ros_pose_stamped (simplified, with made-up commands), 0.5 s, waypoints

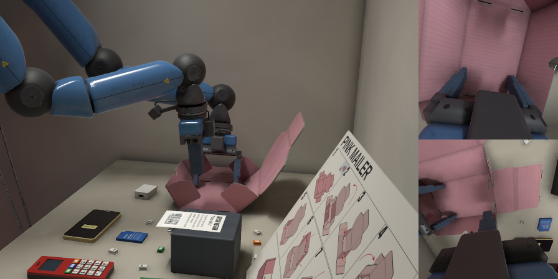R 571 14 900, 10 8 -99, -5 -100 -9, 0. L 608 161 819, -2 -37 -93, -100 5 0, 93. Base. Camera 663 -1057 1233, -6 97 -24, 100 7 3
right_pose: {position: {x: 0.5709, y: 0.0136, z: 0.9004}, orientation: {x: -0.998, y: 0.025, z: -0.048, w: 0.043}}
right_gripper: {position: 0.0000}
left_pose: {position: {x: 0.6082, y: 0.1608, z: 0.8189}, orientation: {x: 0.679, y: -0.710, z: 0.129, w: 0.134}}
left_gripper: {position: 0.0935}
base: {forward: 0.0000, left: 0.0000, turn_left: 0.000}

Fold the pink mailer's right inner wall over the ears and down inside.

right_pose: {position: {x: 0.5932, y: -0.0820, z: 0.8989}, orientation: {x: -1.000, y: 0.027, z: -0.001, w: 0.016}}
right_gripper: {position: 0.0706}
left_pose: {position: {x: 0.6068, y: 0.1607, z: 0.8107}, orientation: {x: 0.680, y: -0.710, z: 0.128, w: 0.133}}
left_gripper: {position: 0.0938}
base: {forward: 0.0002, left: 0.0000, turn_left: 0.000}
